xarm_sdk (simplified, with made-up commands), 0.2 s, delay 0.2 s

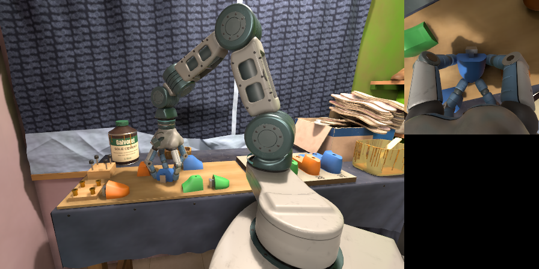R 478 -120 28, -1 0 -100, 92 -39 0, 56, tips 0 -50 157, 50 0 157, 0 25 150, -25 0 151. Base. Camera 55 339 324, 51 -82 -25, -85 -53 1
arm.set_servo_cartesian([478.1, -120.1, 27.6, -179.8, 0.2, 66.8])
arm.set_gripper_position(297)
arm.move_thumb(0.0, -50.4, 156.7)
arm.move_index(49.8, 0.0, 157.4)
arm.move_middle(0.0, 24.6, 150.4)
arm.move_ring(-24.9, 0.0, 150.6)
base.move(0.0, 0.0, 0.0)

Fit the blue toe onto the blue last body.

arm.set_servo_cartesian([478.2, -120.1, 33.6, -179.8, 0.3, 66.8])
arm.set_gripper_position(212)
arm.move_thumb(0.0, -27.7, 151.4)
arm.move_index(16.8, 0.0, 146.9)
arm.move_middle(0.0, 20.2, 149.3)
arm.move_ring(-18.8, 0.0, 149.0)
base.move(0.2, 0.0, 0.0)
